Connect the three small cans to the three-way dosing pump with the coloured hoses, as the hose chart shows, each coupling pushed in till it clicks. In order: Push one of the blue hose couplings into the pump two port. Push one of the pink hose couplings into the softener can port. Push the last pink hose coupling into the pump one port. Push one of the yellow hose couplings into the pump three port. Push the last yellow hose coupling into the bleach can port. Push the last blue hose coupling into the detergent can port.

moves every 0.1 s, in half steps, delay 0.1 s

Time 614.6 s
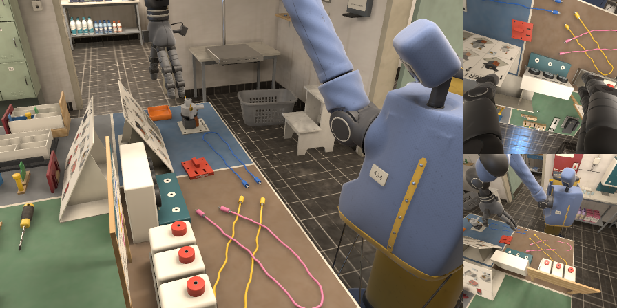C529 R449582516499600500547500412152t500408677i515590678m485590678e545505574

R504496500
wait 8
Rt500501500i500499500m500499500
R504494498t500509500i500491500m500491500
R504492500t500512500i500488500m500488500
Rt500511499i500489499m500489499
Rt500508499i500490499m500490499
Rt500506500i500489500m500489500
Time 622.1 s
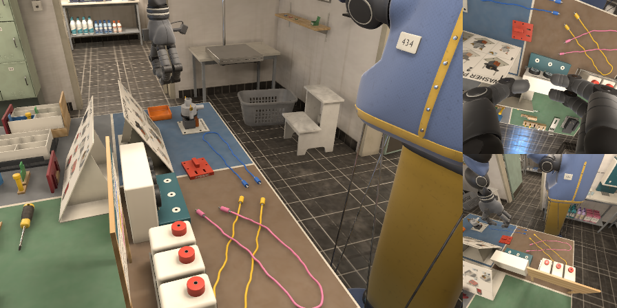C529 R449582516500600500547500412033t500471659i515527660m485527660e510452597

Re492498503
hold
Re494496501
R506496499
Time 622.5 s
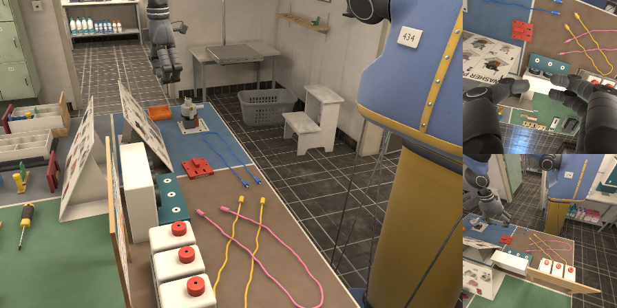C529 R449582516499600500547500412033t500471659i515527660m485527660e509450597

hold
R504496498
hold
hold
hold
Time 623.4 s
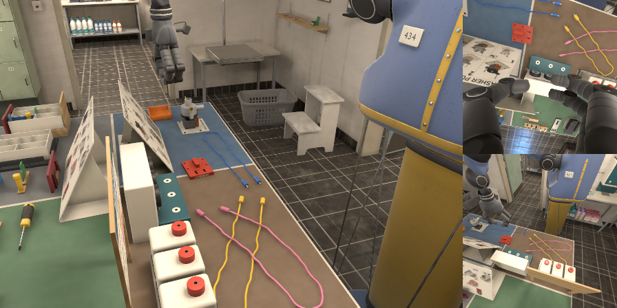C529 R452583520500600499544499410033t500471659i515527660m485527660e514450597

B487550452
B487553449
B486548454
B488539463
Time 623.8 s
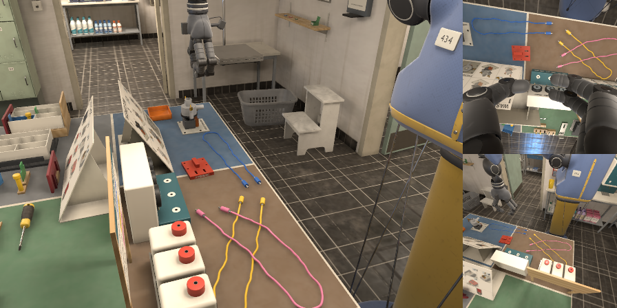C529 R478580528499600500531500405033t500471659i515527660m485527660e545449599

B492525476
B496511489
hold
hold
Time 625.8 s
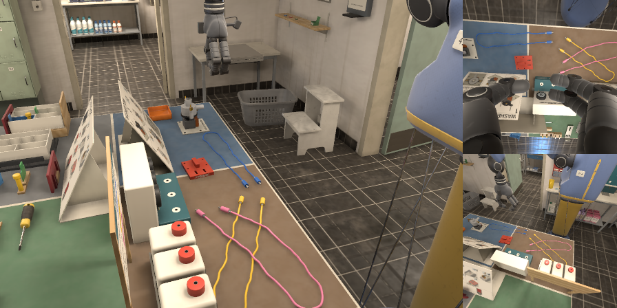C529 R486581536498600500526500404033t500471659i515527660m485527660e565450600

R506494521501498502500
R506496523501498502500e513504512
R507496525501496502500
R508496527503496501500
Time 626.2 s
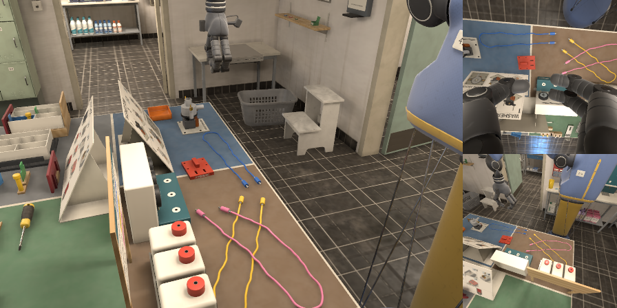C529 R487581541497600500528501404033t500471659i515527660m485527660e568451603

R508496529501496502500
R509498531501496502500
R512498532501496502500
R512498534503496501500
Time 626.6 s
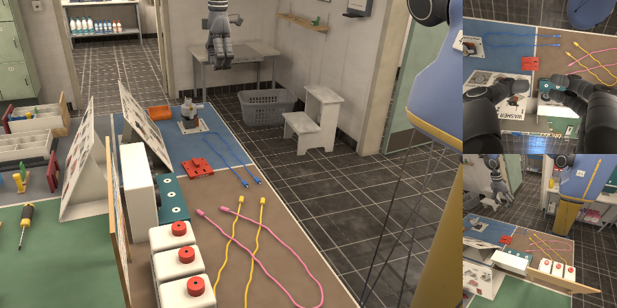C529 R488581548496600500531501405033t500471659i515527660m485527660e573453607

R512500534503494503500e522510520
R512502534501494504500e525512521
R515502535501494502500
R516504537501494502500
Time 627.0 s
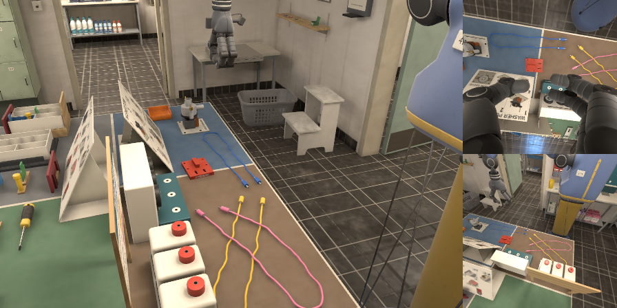C529 R490582556494600500535502406033t500471659i515527660m485527660e579455612

R515506535501492502500
R517508534501492502500
R519510534500492500500
R520510531500492500500
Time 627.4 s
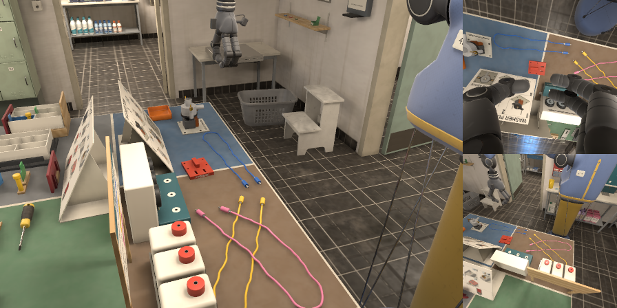C529 R493584564493600499541502409033t500471659i515527660m485527660e586459617

R520512531503490501500e524532525
R521516528503490501500e523536528
R520518527500490500500e522536526
R522520524500488500500e522536524
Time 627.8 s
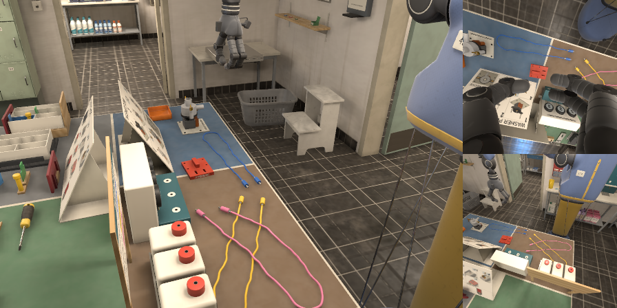C529 R497588571493600499547503412033t500471659i515527660m485527660e592465623

R521522522500488500500e522538524
R520524520500486500500e520542525
R521526518500486500500e520544525
R522528513498486501500e516548522
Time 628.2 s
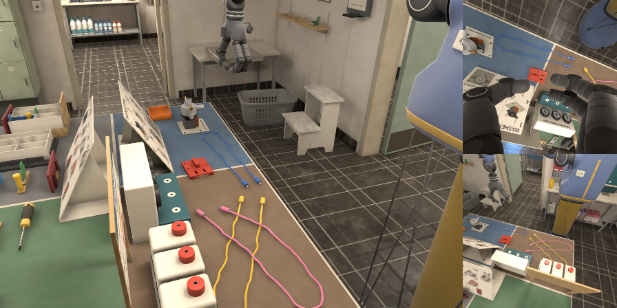C529 R501594577493600497556502417033t500471659i515527660m485527660e597472628

R521528510498486501500e516546520
R519530506500484500500e511548519
R518532504499482498500e509550518
R517536500497482499500e509554518
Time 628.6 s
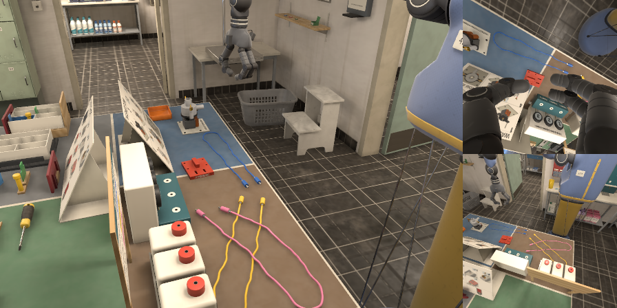C529 R505601579493600495565501424033t500471659i515527660m485527660e601482632

R518540498498484501500e508554516
R516542492498484501500e502548512
R516544490497482499500e497550510
R514546486497482499500e495554508
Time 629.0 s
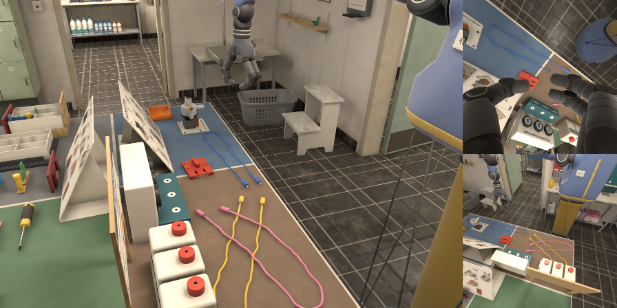C529 R508610578495600492575499433033t500471659i515527660m485527660e603492636

R513548483498482501500e497556510
R513552478498482501500e491554505
R512554474497482499500e484554502
R511554472497482499500e486554503
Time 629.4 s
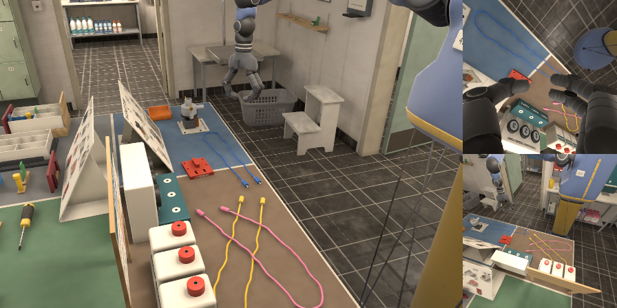C529 R510622575496599490583497444033t500471659i515527660m485527660e602504637

R510552469498482501500e482552498
R508550465498482501500e483548500
R508550465498482501500e480546497
R505548462498480501500
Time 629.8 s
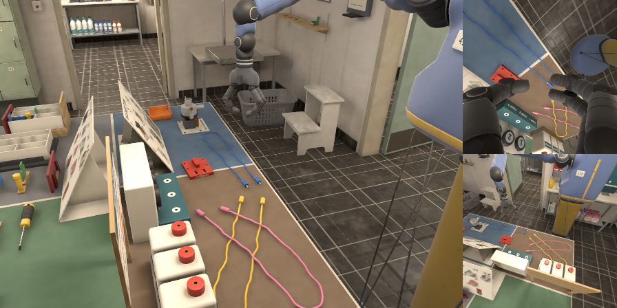C529 R512634568499599487590496457033t500471659i515527660m485527660e598515637

R507548461500480500500
R507544461500480500500
R504540460501478502500
R504538460501478502500
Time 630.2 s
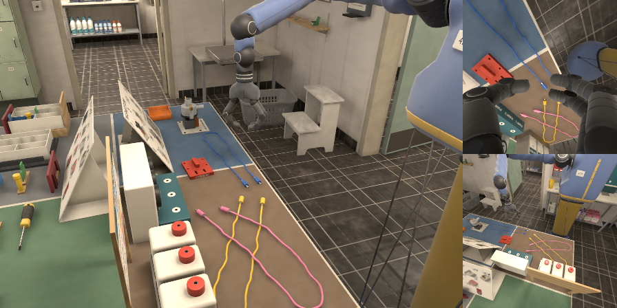C529 R513645560501599487596495471033t500471659i515527660m485527660e592525636

R504536458501480502500e471530489
R504532458501480502500e465518487
R501532457501478502500
R504538452501472502500
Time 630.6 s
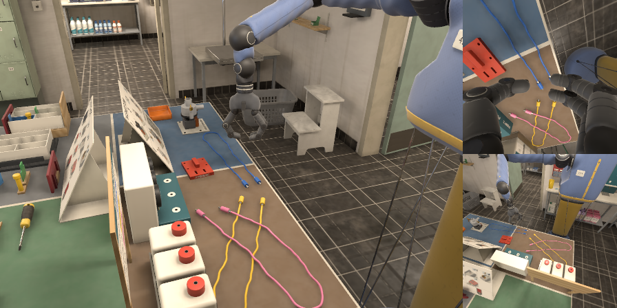C529 R513652553501599487599496483033t500471659i515527660m485527660e586531633

R500534453503472503500
R501526461503478503500e466518483
R503520467503482501500e466508483
R502518470503482501500e469508484
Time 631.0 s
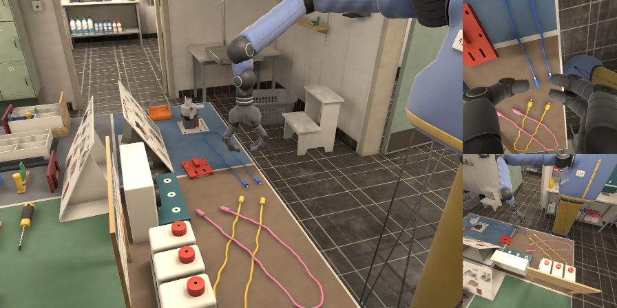C529 R512660544502599489600498502033t500471659i515527660m485527660e578537629

R500518472503480501500e474512486
R500516472503482503500e473510484
R499514475503482503500e473508484
R499510475503482503500e473504484
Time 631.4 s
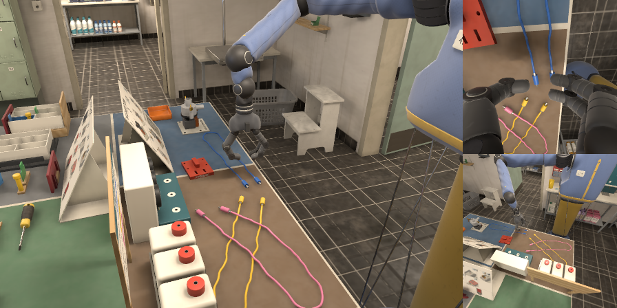C529 R512664538503600492599499516033t500471659i515527660m485527660e571539625

R499510479503484503500e475504484
R499508479503486501500e476500486
R499508481503486501500e478502487
R498506484503486503500e481500488
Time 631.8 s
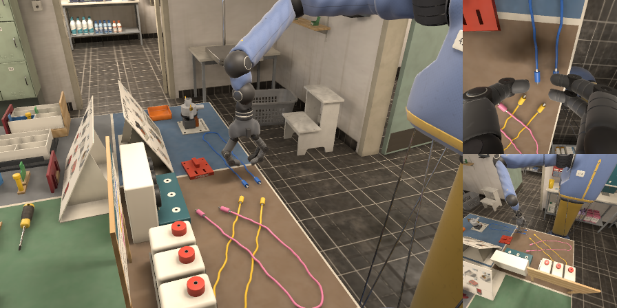C529 R511667534502600494596499528033t500471659i515527660m485527660e564540622

R499504485503486503500e483500489
R500502487503488501500e483500487
R500504489504490500500e484500491
R498502490503490503500e483496487
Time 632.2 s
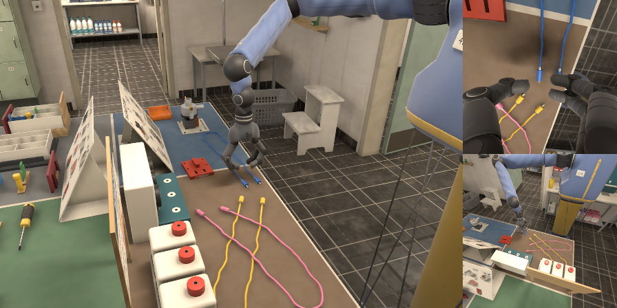C529 R510668531502600496593500537033t500471659i515527660m485527660e560540619

R498500490503490501500
R499500492503492501500
R500502496503494501500
R500500496503494501500
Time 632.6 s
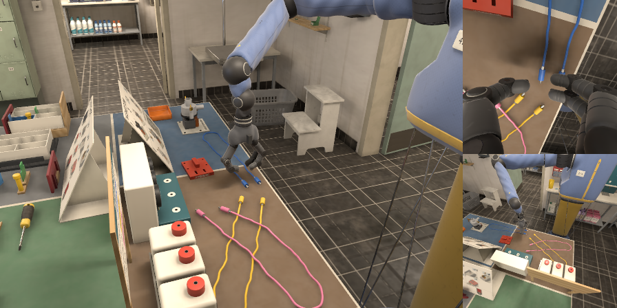C529 R509669530501600499590500543033t500471659i515527660m485527660e557539617

Re492494495
R502498495501496502500
R500498496
hold
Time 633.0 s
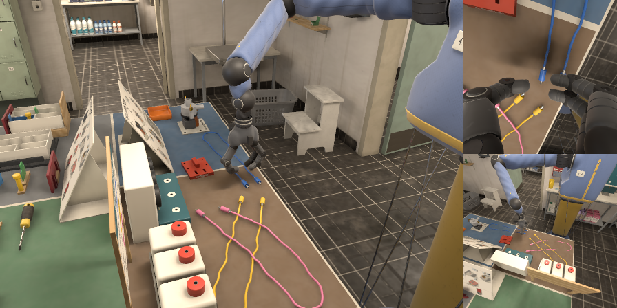C529 R509670529500600500589500547033t500471659i515527660m485527660e555539616

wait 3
R503494497
R505494496
hold
R504496499
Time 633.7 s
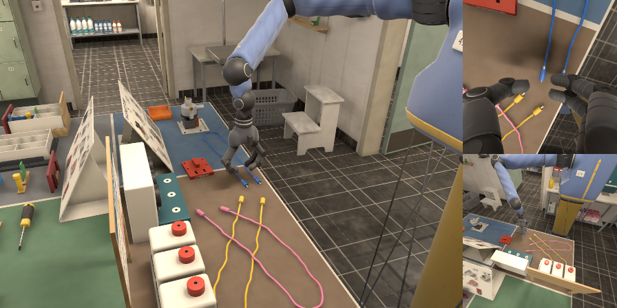C529 R509670529500600499588500547033t500471659i515527660m485527660e555539616

hold
hold
R503508501t500505499i500496500m500496500
R506522504
R507532508t500499500i500500501m500500501
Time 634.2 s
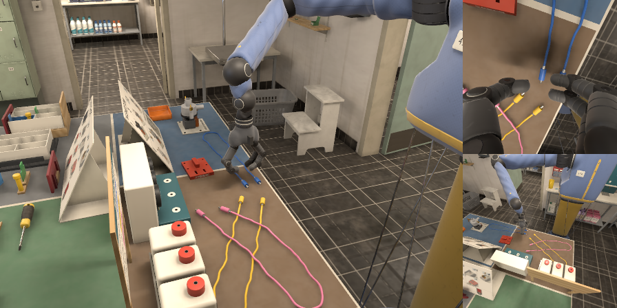C529 R510670529500600500589500547031t500472659i515526660m485526660e555539616

R505538509500498500500t500503499i500497499m500497499
R507540508t500501500i500499500m500499500
R507536506t500503499i500496499m500496499
R505528502t500500501i500500501m500500501
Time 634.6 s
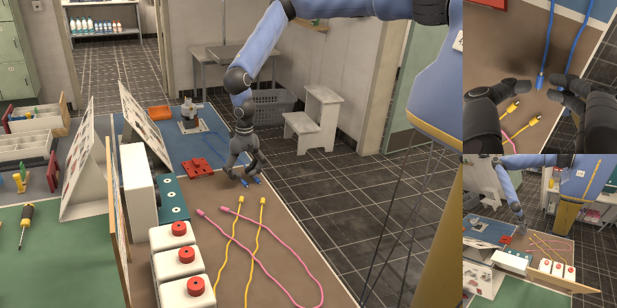C529 R510679531500600500588500547025t500476658i515523660m485523660e555542615

R502522499t500503499i500497499m500497499
R492512496t500500501i500501501m500501501
R485504493i500501500m500501500
R484502491
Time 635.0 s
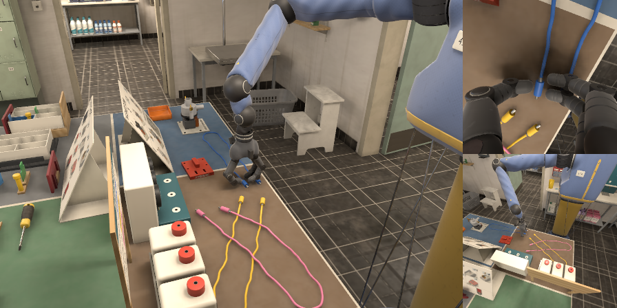C529 R510684531500600500588500547021t500477658i515521660m485521660e554544614

R489504493
R497502497
hold
hold
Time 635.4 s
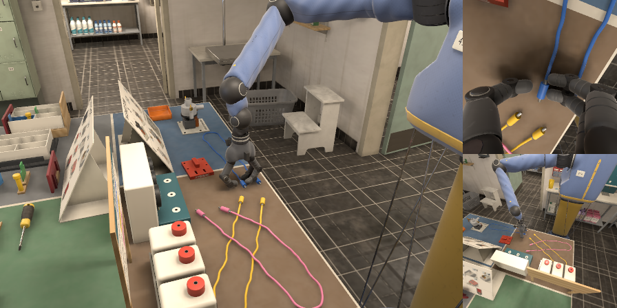C529 R507686530500600500588500547024t500476659i515522660m485523660e552545612

R502498499
R504498500500504500500
R509500501500510500500
R511502502500512500500
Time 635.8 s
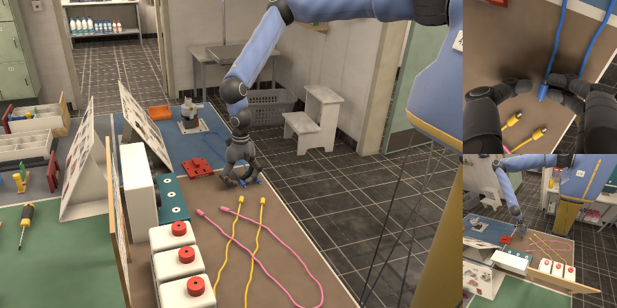C529 R507686531500600500589500546024t500476659i515522660m485523660e552545612

R509506501
R504504499
hold
Ri500500501
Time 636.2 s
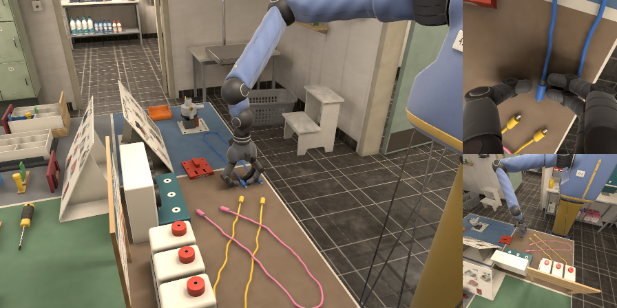C529 R508687531500600500591500541024t500476658i515522659m485523660e553546613

hold
Rm500500501
Rt500504501i500496501m500496501
hold
Rt500504500i500495500m500495500
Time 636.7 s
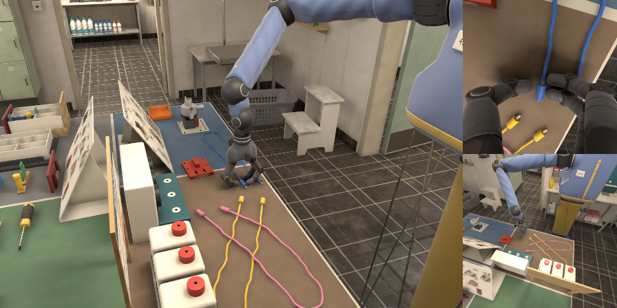C529 R508687531500600500591500541020t500478658i515521660m485521660e553546613

Rt500503500i500495500m500495500
Rt500503500i500495500m500495500
Ri500496500m500495500
Rt500498500i500496500m500501500
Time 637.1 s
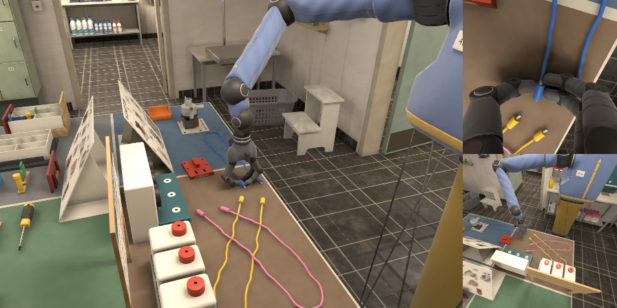C529 R508687531500600500591500542011t500482658i515515660m485516660e553546613

Ri500495500m500501500
hold
Rt500500501i500501501
Rt500507497i500496498m500495498
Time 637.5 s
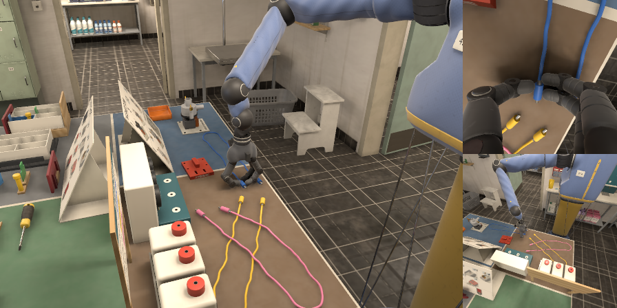C529 R509687531500600500591500541011t500480658i515512659m485515660e553546613

Rt500514493i500491495m500490495
Rt500518490i500486492m500485492
Rm500486493
hold
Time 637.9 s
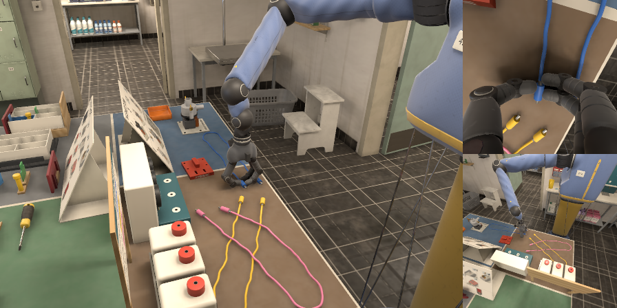C529 R509687531500600500591500541007t500484657i515512659m485514659e553546613

Ri500486493m500486493
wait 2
R501484497e501490502
R499468498501498504500e502480506
R498446494504490511500t500515492i500487493m500486493e511478513
R495430493508482521500t500512494i500489495m500489495
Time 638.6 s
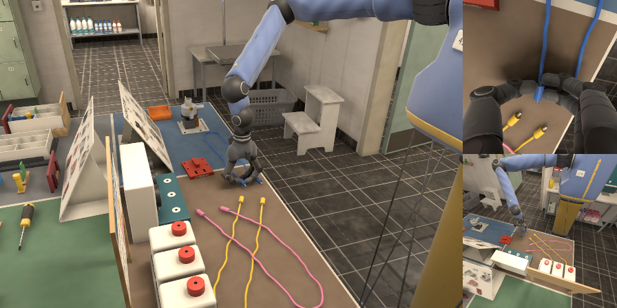C529 R508684531500600500591500542006t500484657i515512659m485514659e553544613

R488416490510476528500
R475410484511472534500t500514492i500487493m500487493
R461414476513472536500t500516491i500485492m500485492
R449424472518474536500t500517490
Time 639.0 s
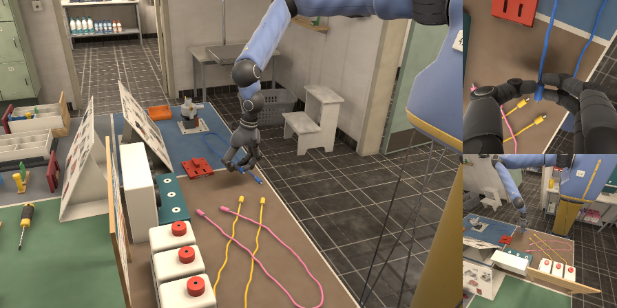C529 R505667529480598504581514557007t500484657i515512660m485514660e557539617

R446442469520476537500
R451458471524478536500i500485491m500484492e465504474
R457470471526478535500e461510470
R457478471526480537500e462520467
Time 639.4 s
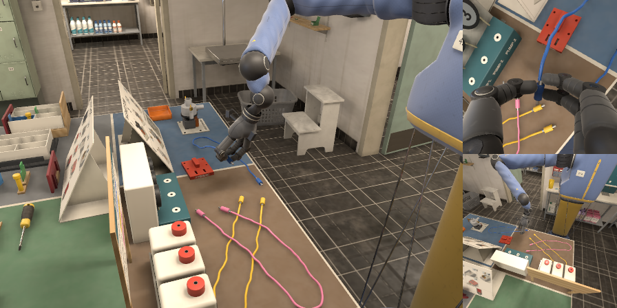C529 R493654524454588511564524573006t500485657i515512660m485514660e552538614

R462488473525484538500e465526464
R465490474524488536500e463530464
R473494478520492531500e473528472
R479496482516494526500e478506476
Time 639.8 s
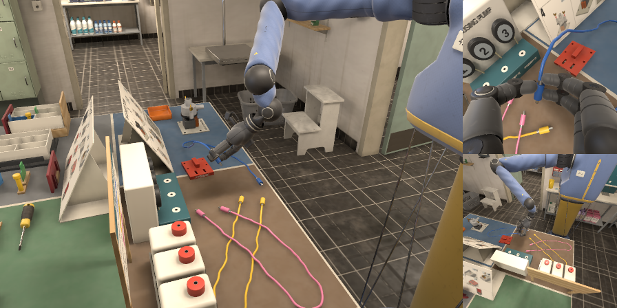C529 R483651519432571518547524585006t500485657i515512660m485514660e544543606

R485498482515494522500e466482472
R479496478515494524500t500516491i500485492m500485492e445462448
R460498468521494528500t500514493i500486493m500486493e417474418
R441500456524492532500t500512494i500489494m500488494e410496388
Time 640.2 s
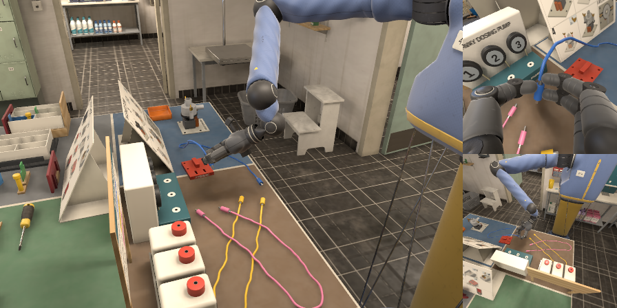C529 R477651516419555522539522589006t500485657i515512660m485514660e537543599

R431508446527490526500t500514493i500487493m500487493e414508382
R429512447527492522500t500516491i500485492m500485492e432518397
R442514459528494524500t500517490i500484491m500484491e449532408
R456516467527494528500
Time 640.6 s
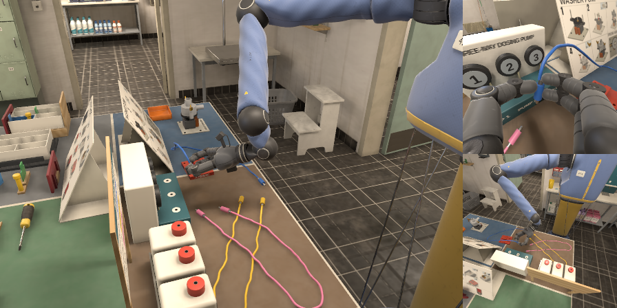C529 R462652507409534526531510595006t500484658i515512661m485514660e521545578

R464514471529494532500
R466514472526496531500
R469516473522496524500
R474512475514498514500t500515491i500486492m500485492
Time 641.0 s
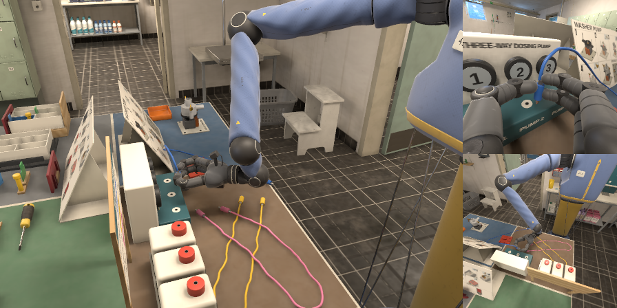C529 R452655502404508527526497596006t500485658i515512660m485514660e514555562

R481506483507498506500
R490504491t500514492i500487493m500487493
R495500493500500500500t500512494i500488494m500488494
R498500494
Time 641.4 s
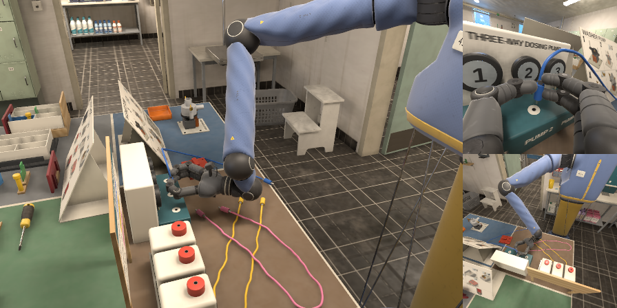C529 R447657498403500525525492596006t500484658i515512660m485514660e511559553

hold
R501498497
hold
hold
hold
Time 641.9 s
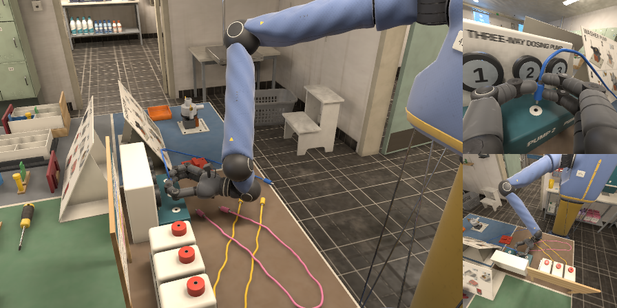C529 R447658498403500526526492596006t500484658i515512661m485514661e511559553

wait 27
R503504497503500501500
R503510497
R504512499502500499500
R502510499
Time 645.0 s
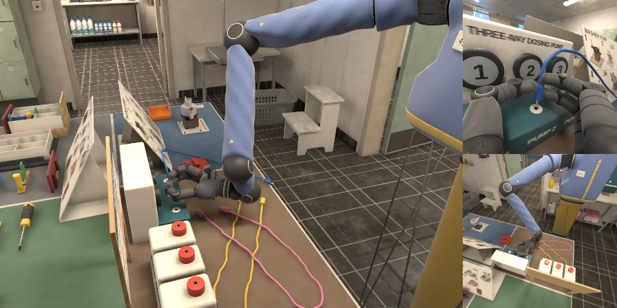C529 R447659498403500526526491596006t500484658i515512661m485514661e511560552

R504508499
R503506497
R503506497
R501506497
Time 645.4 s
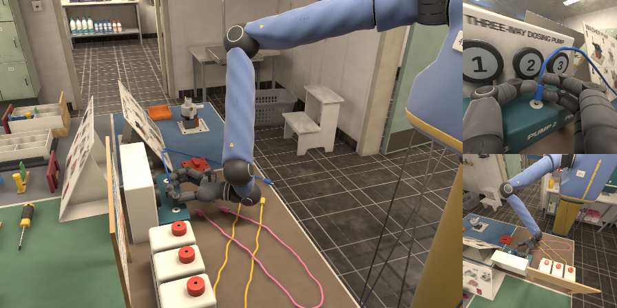C529 R447662498403500526526491596006t500484658i515512661m485514661e511562550

R502502499
Rt500514492i500487493m500486493
Rt500516490i500485491m500485491
Rt500518489i500484490m500483490
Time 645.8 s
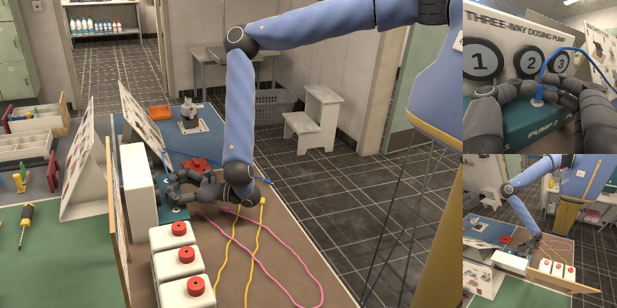C529 R447663498403500526526491596006t500484658i515512661m485514661e511562549

R502500499
R504506499m500483491
R504512499
R504516499
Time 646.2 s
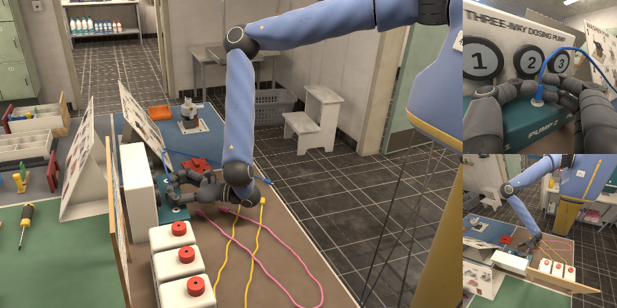C529 R447663498403500526526491596006t500485658i515512661m485514661e510562549

R506516498
R506518500
R504516499
hold
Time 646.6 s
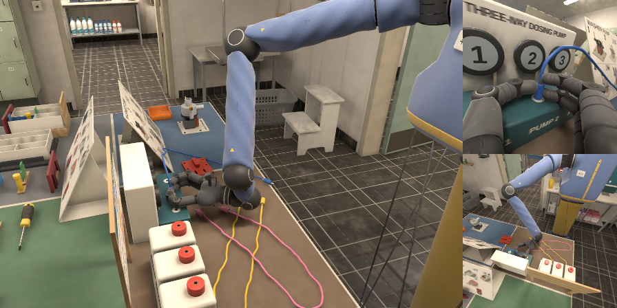C529 R447665497403500526526491596006t500485658i515512660m485515661e510564548

hold
R504508500
R503504501
R502502499
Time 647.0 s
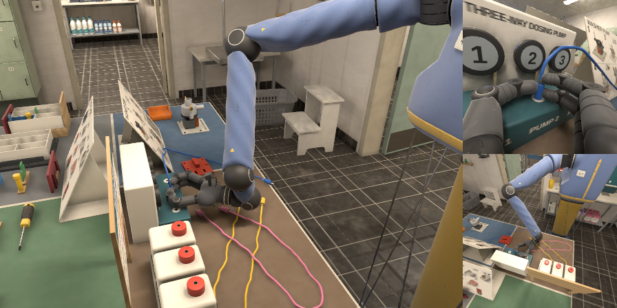C529 R447665497403500526526491596006t500485658i515512660m485514661e510564548

R502500499
hold
hold
Rt500514491i500487492m500486491
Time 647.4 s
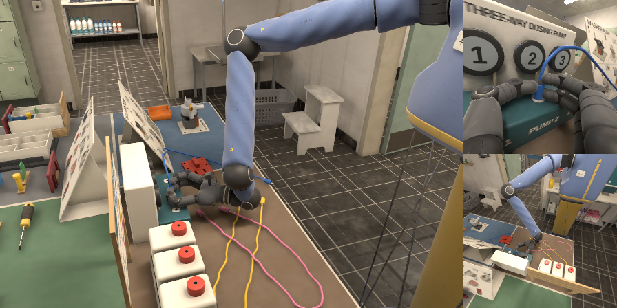C529 R447665497403500526526491596006t500485658i515512660m485514661e510563548

R502500499t500504496i500498496m500496495
Rt500491501i500511499m500508498
Rt500486503i500514500m500513500
Rt500485504i500515501m500513501
Rt500492501i500508501m500507501
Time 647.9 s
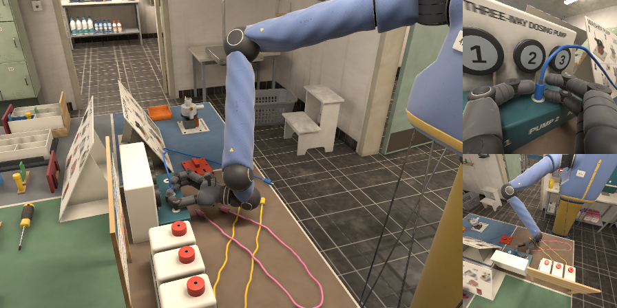C529 R447665498403500526526491596021t500477658i515520659m485521659e510564548

Rt500499499i500503500
hold
R504496499
hold
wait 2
